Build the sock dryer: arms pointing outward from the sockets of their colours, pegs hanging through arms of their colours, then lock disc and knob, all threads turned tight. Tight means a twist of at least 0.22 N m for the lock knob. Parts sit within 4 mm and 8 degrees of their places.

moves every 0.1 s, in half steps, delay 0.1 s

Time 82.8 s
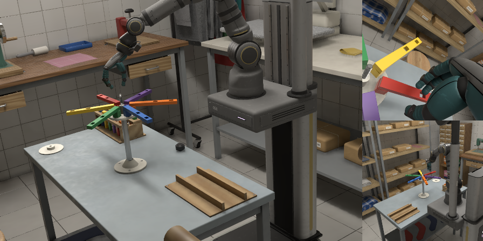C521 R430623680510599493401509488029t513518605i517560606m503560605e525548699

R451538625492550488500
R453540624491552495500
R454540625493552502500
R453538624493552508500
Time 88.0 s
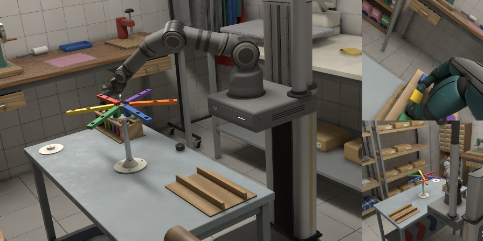C521 R400673757476596490445495583010t513523604i513555605m505536562e485588707

Rt500504500i500496500
Rt500501500i500499500
Rt500504499i500496499m500500499
Rt500508497i501492497m500500497
R500496500t500510497i501490497
R500470500t500511497i501490497m500500497
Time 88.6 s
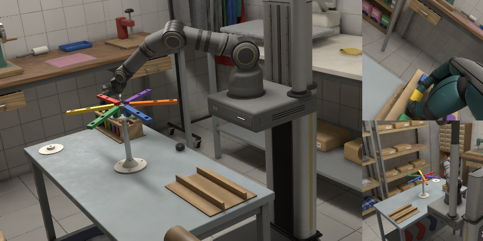C521 R400673757476597490445495583007t513525604i513553605m505537560e485588707

R500438500t500509498i501492498m500500497
R500402500t501505499i501495499
R500378497t501504499i501496499m500500497
R498364487500496500500
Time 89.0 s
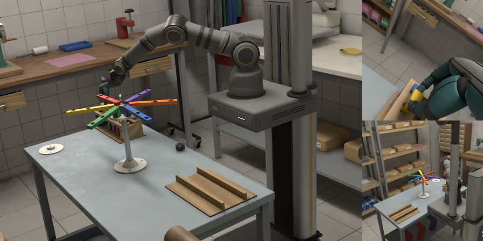C521 R400662757476596490445495583007t513525604i513554605m505537557e487583707

R497364470500492500500t500504499
R495382439498482499500
R491404407498472499500
R488428380498464499500
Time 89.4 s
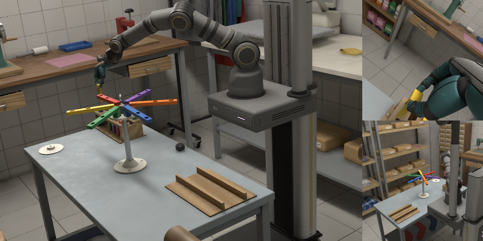C521 R399639750476596488439495579008t513525604i513554605m505537556e494572704

R487444369498460499500
R487452366498460499500
R487454363498458496500
R487454363497458497500
